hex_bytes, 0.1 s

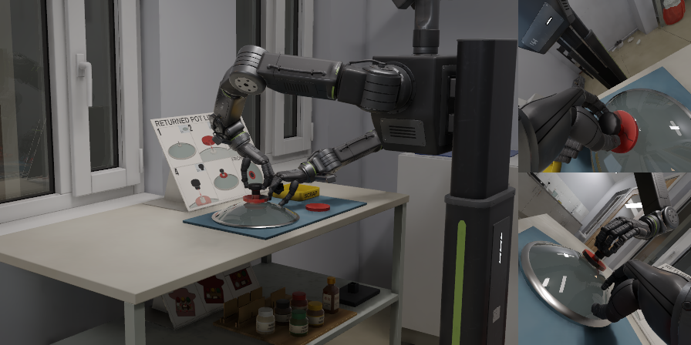R 51 451 2048, -48 85 -22, -77 -53 -35, 16, tips 13 20 104, 13 61 106, 5 36 63, -8 34 56, -18 33 50. L -8 391 1972, 0 100 0, -94 0 33, 38, tips 13 -13 105, 18 -64 106, 3 -64 106, -10 -62 102, -23 -61 92. Base. Camera 494, 0 18 98, 100 0 0

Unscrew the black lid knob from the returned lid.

800800800800800800C548017EF8098008008008008008008008008008008008008008008008038036F3B8B8007EF7FA8017F47FB8008127FC80080E800800800800800800800
